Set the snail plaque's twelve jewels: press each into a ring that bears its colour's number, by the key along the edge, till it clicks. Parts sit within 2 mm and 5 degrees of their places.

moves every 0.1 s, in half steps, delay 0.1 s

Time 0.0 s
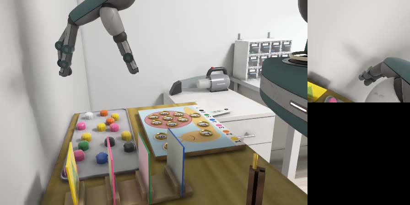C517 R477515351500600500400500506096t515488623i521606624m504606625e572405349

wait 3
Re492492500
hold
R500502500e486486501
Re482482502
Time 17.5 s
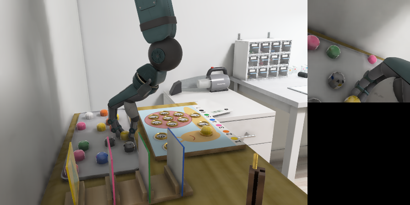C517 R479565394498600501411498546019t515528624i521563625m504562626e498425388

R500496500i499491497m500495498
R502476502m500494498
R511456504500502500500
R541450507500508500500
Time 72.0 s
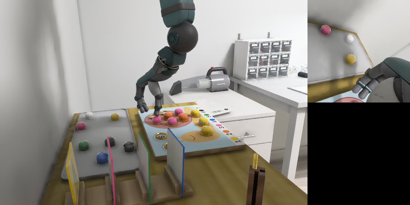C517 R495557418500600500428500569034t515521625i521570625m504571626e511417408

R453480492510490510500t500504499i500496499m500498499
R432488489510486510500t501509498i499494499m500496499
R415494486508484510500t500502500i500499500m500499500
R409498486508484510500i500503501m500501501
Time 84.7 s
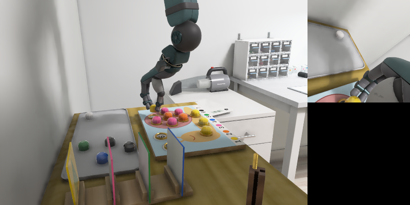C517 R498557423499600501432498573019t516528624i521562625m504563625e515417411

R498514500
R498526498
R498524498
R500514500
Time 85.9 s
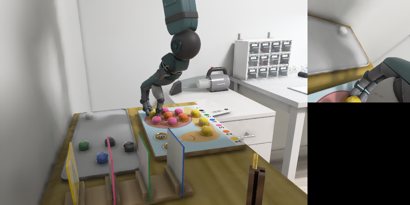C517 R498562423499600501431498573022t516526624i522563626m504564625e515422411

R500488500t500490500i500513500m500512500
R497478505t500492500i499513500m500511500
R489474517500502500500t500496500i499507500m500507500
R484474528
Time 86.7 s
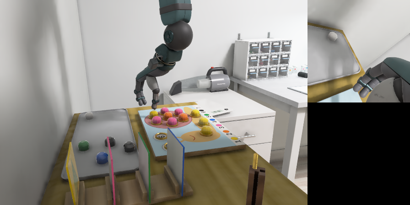C517 R494557430499600501433498574042t515519624i521575626m504575625e515417412

R500522500
R502526498
R502526500
R502526500t500500501
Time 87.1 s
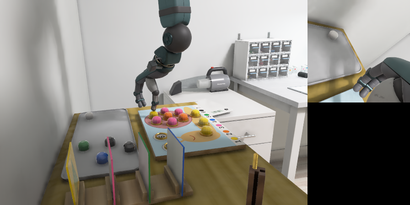C517 R494558430499600500433500574041t515519623i521575626m504575625e515418412

Rt500499502
hold
R502522500
R502508500
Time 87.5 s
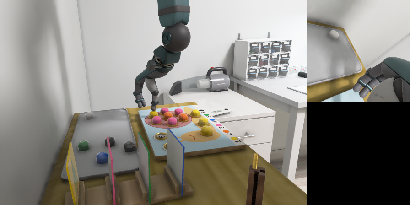C517 R493558430500600499433500574041t515519624i521575626m504575625e515417412

R501490496505498503500
R491480477505494503500
R479478453502488502500
R467486434502482502500
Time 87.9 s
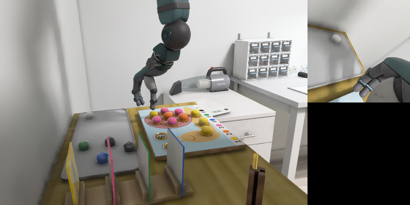C517 R491555425499600501429499571042t515518625i521575626m504575625e513414409

R458496421500478500500t500500499
R454500414500476500500
R454500412500474500500
R455500410500474500500
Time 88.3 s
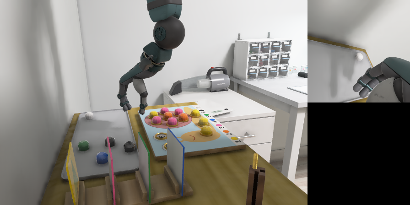C517 R482554408499600501418499557042t515518624i521575626m504575625e503414398

R454502412500474500500
R454508414498476500500
R457514417498478500500
R470520439500484502500
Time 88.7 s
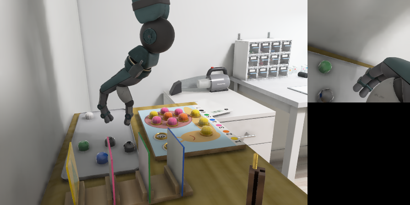C517 R473556390499600501409499541042t515518624i521575626m504575625e495416384

R482522465500490502500
R491516486
R497506495
hold
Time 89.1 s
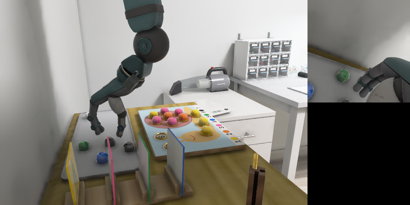C517 R470559385498600501407498537042t515518624i521575626m504575625e494419380

hold
R500518500t500505500i500494500m500495500
R500534500
R500530500i500494500m500495500
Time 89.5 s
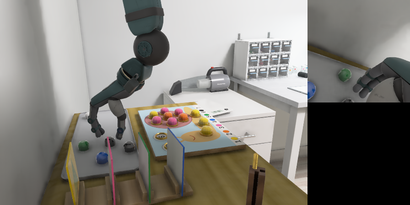C517 R471563385498600501407498537035t515521624i521571626m504572625e494423380

R500516500t500504500i500494500m500495500
Ri500494500m500495500
Rt500504500i500494500m500495500
Rt500504500i500494500m500495500
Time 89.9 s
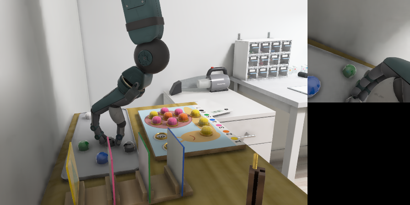C517 R470565385498600501407498537025t515525624i521564626m504566625e494425380

Rt500504500i500494500m500495500
Rt500499500i500498499m500495500
Rt500504499i500496498m500499499
Rt501510498i500494498m500499499
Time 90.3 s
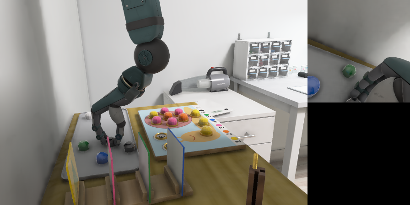C517 R470565385498600501407498537021t515525625i521561625m504562626e494425380

R500496500t501514497i500493498m500498499
R504474499m500497499
R516452496t501512497i499491497m500495498
R548450487500502500500t501512497
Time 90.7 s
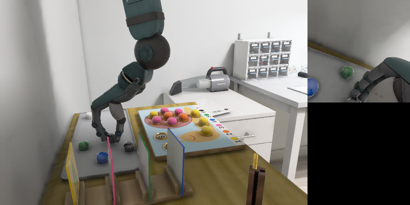C517 R472559385498600501407498537019t515528624i521560625m504563625e494420380

R581460478t501513497
R601478473500504500500i500491497
R608494470500504498500
R610504469500506498500
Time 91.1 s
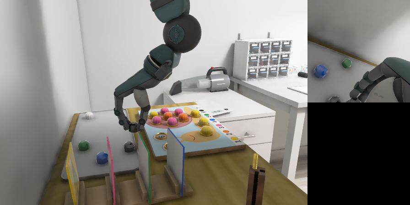C517 R492554379498600501408498539018t515528624i522560625m504563625e494418382

R603510473500506500500
R574514481500504500500
R541516489
R516512496500502500500
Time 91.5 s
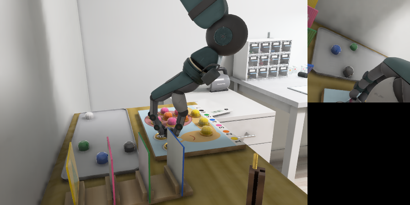C517 R508556375498600501409498542018t515528624i522559625m504563625e496428385

hold
R500500500
hold
R500502500
R496514499500498498500t502514496
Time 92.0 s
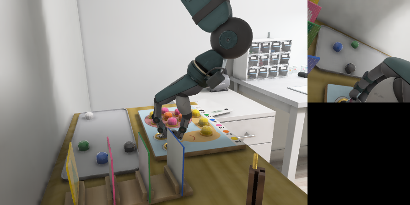C517 R509557375498600501410498543018t515528624i522559625m504563625e496429385

R493524497
R495522497
R500514498
R500506500
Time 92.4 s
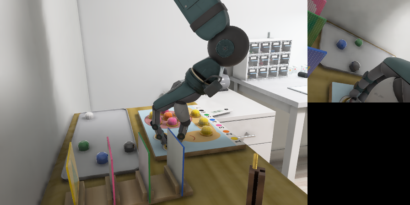C517 R508561374499600500409499542018t515528624i522559625m504563625e496432384

hold
hold
R500502500t501510497i499494498
Rt500503499i500498499m500498499
Rt500499500i500501500m500501500
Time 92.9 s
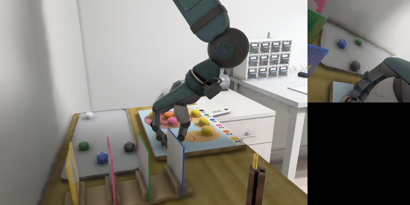C517 R508562375499600500409499542018t516528624i522559625m504563625e496433384

R500498500t500497500i500503500m500504500
R498488500t500495500i500505500m500505500
R495478503t500489500i500516500m500511500
R486474511500502500500t500493500i500513500
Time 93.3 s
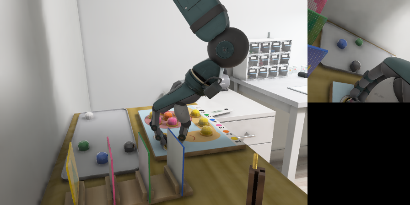C517 R507560375499600500409499542027t516524624i522564625m504568625e496430384

R478474519500504500500i499508500
R474486522t499500500
R478500519500502500500
R488512511
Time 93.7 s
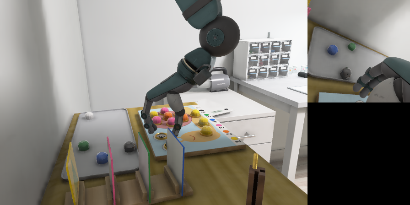C517 R503556379499600500410499543042t515518624i521575625m504576625e496424386

R497518505
R500520502
R500522500
R500522500500500502500
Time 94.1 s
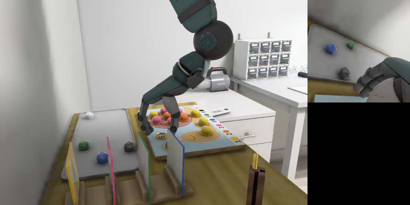C517 R502558379499600500410499544042t515519624i521575625m504576625e496425386

Rt500500501
hold
Rt501500502
R500518502t501503501i500495500m500495500
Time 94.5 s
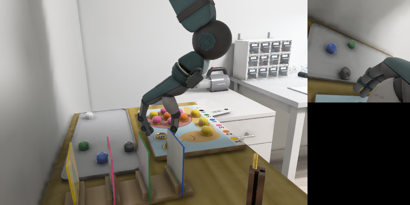C517 R502558379500600499410501544041t514519623i521575625m504576625e496425386

R500504502t501503501
R495488503t501503501m500496500
R474480502503496505500t501500500i500500501m500499500
R452480496503490503500t500504499i500497499m500498499
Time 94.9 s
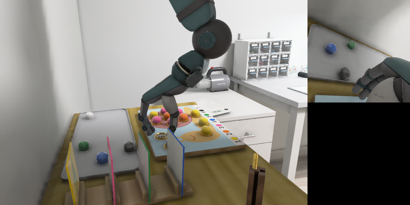C517 R501557380499600500410500544034t515521625i521570625m504571625e496422385

R429494495500488502500t500509498i500493499m500496499
R419508496500488500500t500502500i500498500m500499500
R439518495500492500500t500505500i500498500m500498500
R467522497500496500500t500497501i500504501m500502501
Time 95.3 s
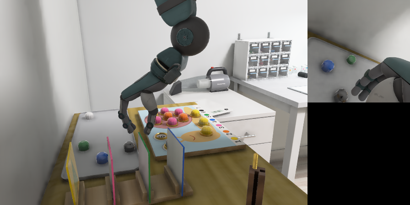C517 R486556379499600501407499536026t515526624i521566625m504568625e493419379

R487516499
Ri500503500
hold
hold
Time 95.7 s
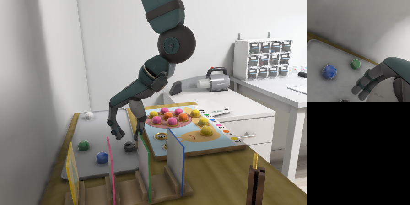C517 R483559378499600500406499535030t515524624i521570625m504570626e493421379

R500512500
R500524500
R500522500
R498514500
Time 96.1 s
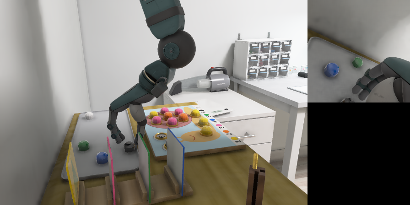C517 R483563378499600500406499535031t515524624i521570625m504570626e493424379

R492508502
R488506503
R489504505
R491504504
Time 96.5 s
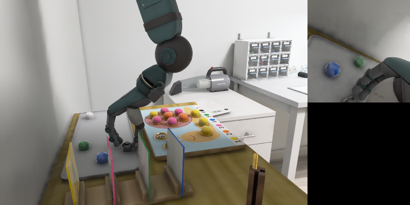C517 R481564379499600500406499535031t515524624i521570625m504570626e493425379

R494504501
R498504500
R498502500
hold
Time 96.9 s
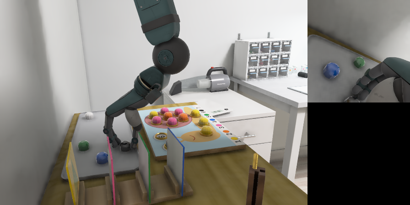C517 R480565379499600500406499535031t515524624i521570625m504570626e493426379

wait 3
R500500498t500506500i500496500m500494500
R499500496500498500500
Ri500495500m500494500
Ri500495500
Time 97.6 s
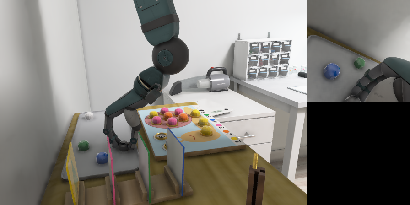C517 R480565379499600500406499534023t515528625i521566625m504565626e493426378

Rt500501500i500499500m500498499
Rt500506498i500498499m501497498
Rt501512497i500495498m501496498
R500496500t501514496i500493498m500495498
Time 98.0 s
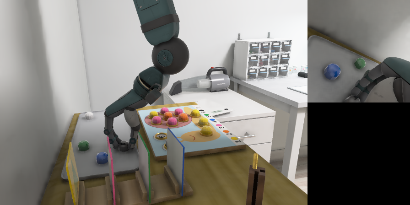C517 R480565379499600500406499534021t515529624i521565625m504564625e493426378

R504476501
R513454505500504500500i499493498
R541450517500510500500
R571460531500518500500
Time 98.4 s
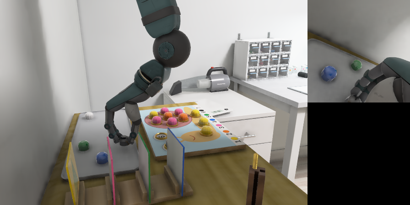C517 R482558380498600500407498536019t515530624i521565625m503564625e494419381

R591480539500524500500
R591500539500524500500
R566514528500518500500
R538516516500510500500
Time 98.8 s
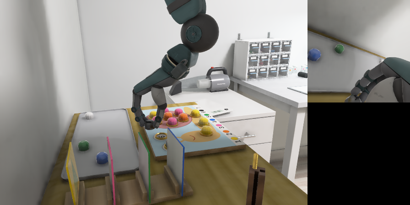C517 R500555387498600500414498551019t515530624i521565625m503564625e500422393

R516510507502504500500
R505504503
hold
hold
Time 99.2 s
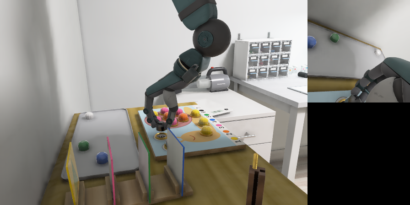C517 R503557389498600501415498553019t515530624i521565625m503564625e501424394

R500514500
R502526498
R502522498
R500514500
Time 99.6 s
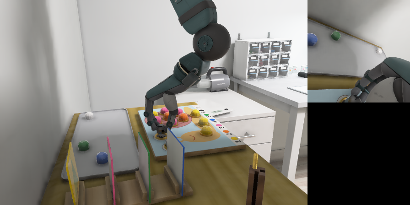C517 R503560388498600501415498553019t515530624i521565625m503564625e501427394

hold
R500502500
hold
hold
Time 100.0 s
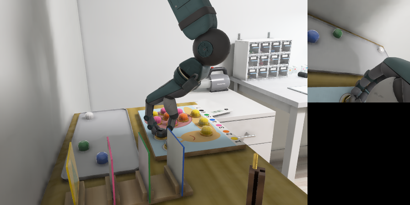C517 R503562389498600501415498553019t515530624i521565625m503564625e501428394

R500502500t500506498i500496499m501497499
Rt501500500i500499500m500499500
Rt500498500i500502500m500502500
R500498498t500496500i500505500m500504500
R500488500t500490500i500510500m500511500
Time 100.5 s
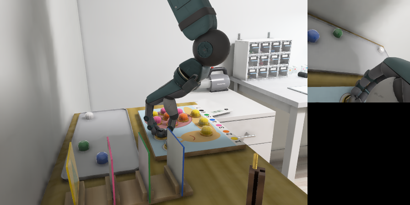C517 R503562389498600501415498553023t515528624i521566625m503566625e501428394

R497478505m500510500
R485474514500502500500i500505500m500506500
R475474524i500501500
R473486527500502500500m501500500
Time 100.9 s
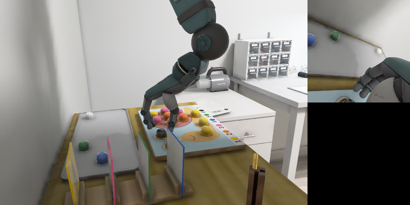C517 R501557390498600501416498554041t515519624i521575625m503576626e501422395

R476500522500502500500
R486512511
R495518505
R500520500
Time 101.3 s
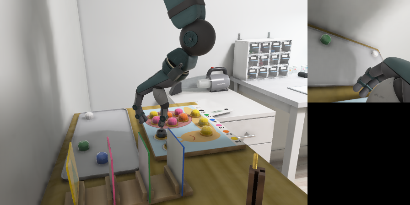C517 R497558394498600501416498555042t515518624i521575625m504576626e502422396

R500524500
R500524500t500500501
hold
hold
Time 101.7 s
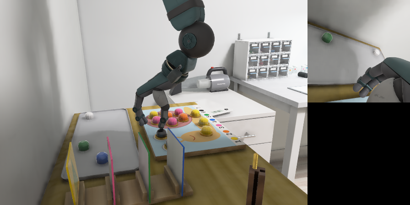C517 R497558394500600500416500555041t514519623i521575625m504576626e501421395

R500506502t501499502
R500486502
R500462502
R502442500
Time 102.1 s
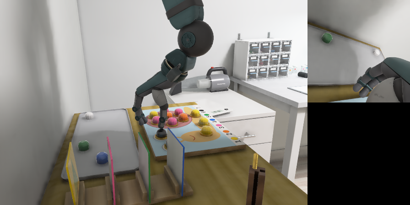C517 R497556394499600500416499555042t515518625i521575625m504576626e502418396

R507430496t500500499
R514422491
R525426484
R536434478
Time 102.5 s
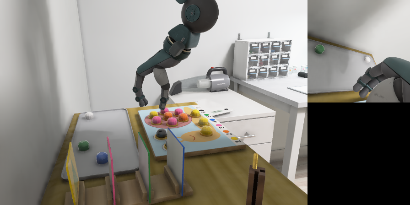C517 R499540393498600501416498555042t515518624i521575625m504576626e503403395

R532452478
R523472485
R512490491
R503498497
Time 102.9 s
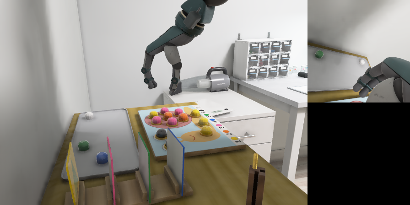C517 R505531389498600501416498555042t515518624i521575625m504576626e504398394

hold
hold
hold
hold
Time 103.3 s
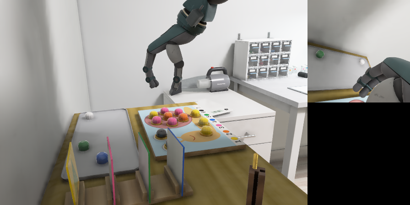C517 R506531389498600501416498555042t515518624i521575625m504576626e504398394

hold
hold
hold
hold
